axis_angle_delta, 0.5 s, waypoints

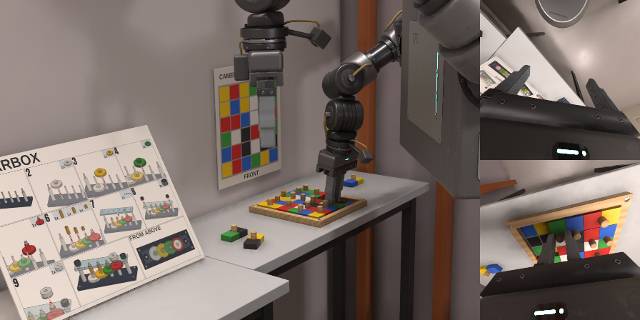R 206 -563 35, 12 -10 -99, 64 77 0, 20. L 382 64 330, 0 0 -100, 0 100 0, 110. Base. Camera 414 1119 539, 1 -97 -23, -100 0 -3

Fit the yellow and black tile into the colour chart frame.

right position: 1.0 1.1 2.5; rotation: 0.08 0.06 1.00 2.6; gripper: 2.8
left position: 0.0 0.0 0.0
base: 0.0 0.0 0.0
